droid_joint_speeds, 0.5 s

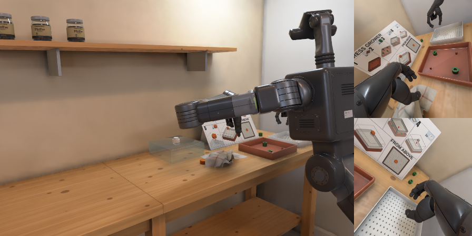R joints 35 60 -14 109 56 -76 18, 517 -375 815, 0 -1 -100, 99 11 0, 35, tips 15 22 125, 23 72 126, 7 72 126, -10 41 66, -21 39 60. L joints 81 49 -78 125 59 -56 42, 442 57 829, -2 -18 -98, -76 64 -10, 35, tips 15 -21 125, 24 -72 126, 7 -72 125, -10 -41 66, -22 -39 59. Torso joints 182. Base. Camera -558 1005 1156, 85 -50 -18, -51 -86 -2

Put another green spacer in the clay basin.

[0.15, -0.13, -0.11, -0.17, -0.07, 0.00, -0.07, 0.53, 0.000, -0.014, 0.000, 0.000, 0.012, -0.001, 0.000, 0.012, 0.000, 0.000, 0.000, 0.000, 0.000, 0.000, 0.000, 0.00, 0.00, 0.00, 0.00, 0.00, 0.00, 0.00, 0.63, 0.000, 0.000, 0.000, 0.000, 0.000, 0.000, 0.000, 0.000, 0.000, 0.000, 0.000, 0.000, 0.000, 0.000, 0.000, 0.000, 0.000, 0.000, 0.000]
